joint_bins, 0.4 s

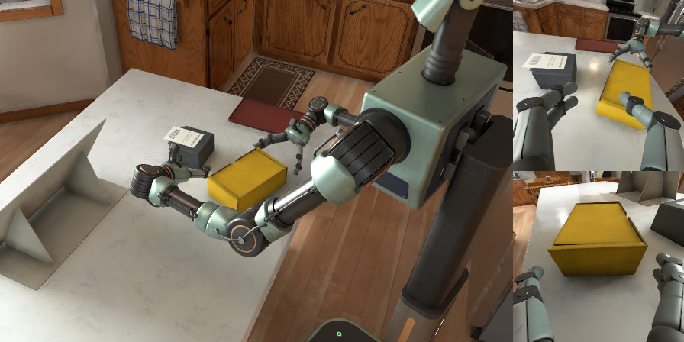R joints 16 7 64 73 -86 -9, 508 -81 970, 5 91 -40, 100 -5 0, 126, tips 0 -87 138, 12 85 140, -12 86 139. L joints 27 20 65 81 -88 9, 589 198 1071, 18 -88 -44, -97 -24 9, 60, tips 0 39 145, 12 -38 146, -12 -38 147. Torso joints 896. Base. Camera -248 947 2073, 47 -57 -67, -75 -66 4

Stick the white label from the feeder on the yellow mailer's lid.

127 135 135 134 124 133 255 128 128 128 128 128 128 128 128 128 128 128 127 128 128 128 121 128 128 128 128 128 128 128 128 128 128 128 128 128
